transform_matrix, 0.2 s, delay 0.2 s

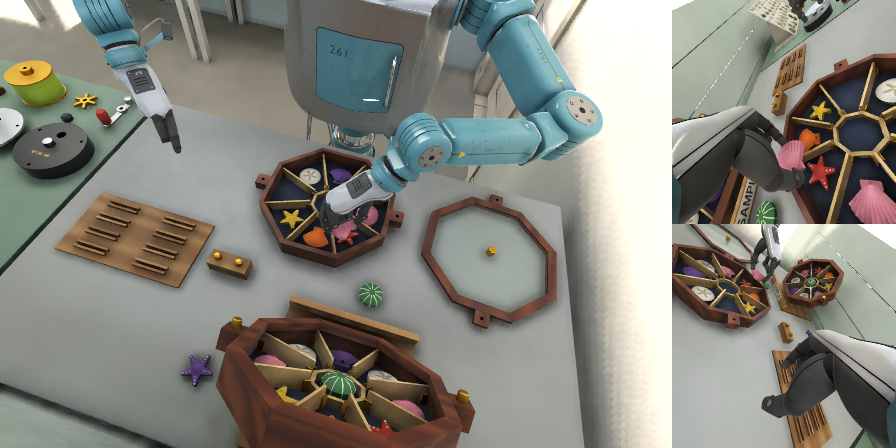R 466 -305 132, 0 0 -100, 71 71 0, 33, tips 15 13 125, 15 80 125, 6 43 74. L 531 75 85, 2 1 -100, -56 83 -1, 29, tips 15 -16 124, 15 -77 125, 6 -45 64. Base. Camera 885 115 629, -54 -8 -84, -26 96 7
right matrix: -0.707 0.707 0.000 0.466 0.707 0.707 0.000 -0.305 0.000 -0.001 -1.000 0.132; gripper: 0.033; thumb: 0.015 0.013 0.125; index: 0.015 0.080 0.125; middle: 0.006 0.043 0.074
left matrix: -0.825 -0.565 0.020 0.531 -0.565 0.825 0.005 0.075 -0.019 -0.007 -1.000 0.085; gripper: 0.029; thumb: 0.015 -0.016 0.124; index: 0.015 -0.077 0.125; middle: 0.006 -0.045 0.064
base: 0.000 0.000 0.000

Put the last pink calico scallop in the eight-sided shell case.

right matrix: -0.707 0.707 -0.001 0.466 0.707 0.707 0.000 -0.306 0.000 -0.001 -1.000 0.131; thumb: 0.015 0.014 0.125; index: 0.015 0.079 0.125
left matrix: -0.980 -0.200 0.002 0.468 -0.200 0.980 -0.001 -0.018 -0.002 -0.002 -1.000 0.083; gripper: 0.014; thumb: 0.015 -0.023 0.123; index: 0.015 -0.070 0.125
